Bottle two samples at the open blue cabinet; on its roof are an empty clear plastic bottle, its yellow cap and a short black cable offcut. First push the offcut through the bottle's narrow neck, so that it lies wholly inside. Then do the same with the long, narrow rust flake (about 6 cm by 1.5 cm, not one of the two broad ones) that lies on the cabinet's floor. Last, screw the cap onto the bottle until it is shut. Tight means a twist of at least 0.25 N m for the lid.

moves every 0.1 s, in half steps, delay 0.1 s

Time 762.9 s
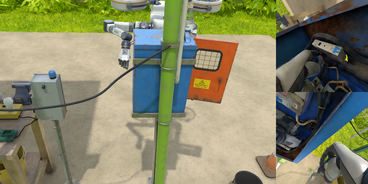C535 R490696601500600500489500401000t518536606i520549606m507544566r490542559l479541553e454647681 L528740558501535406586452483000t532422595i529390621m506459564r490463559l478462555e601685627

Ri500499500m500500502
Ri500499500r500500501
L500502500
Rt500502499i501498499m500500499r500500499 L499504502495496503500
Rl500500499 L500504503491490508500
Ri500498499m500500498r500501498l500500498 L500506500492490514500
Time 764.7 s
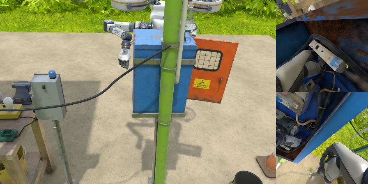C535 R490695601500600500489500401000t518536606i520549607m507544567r490542559l478541554e454647681 L527742555508534406595468496000t533421594i529390621m506459564r490463559l478462555e597692634

Rt500502499r500500499l501500499 L504506498505482514500e488506509
Rt500500501i500500501 L504506501503482512500
Rt500500501i500500499m500500501r499500500 L504506501500484513500e492504507
Ri500500499r500500501l500500501 L504506501499484514500t499501502
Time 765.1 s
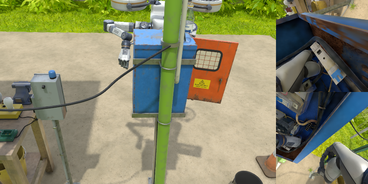C535 R490695601500600500489500401000t518536606i520549607m507544566r490542559l479541553e454647681 L529744556517538409597477508000t533422593i529390621m506459564r490463559l478462555e595694636

Rt500502499i500498499 L504506501495488509500
Rm499500500r500500499l500501500 L506504502493492502500
Rm499501499 L506502499493496499500
Rt500500499i500500499l500500499
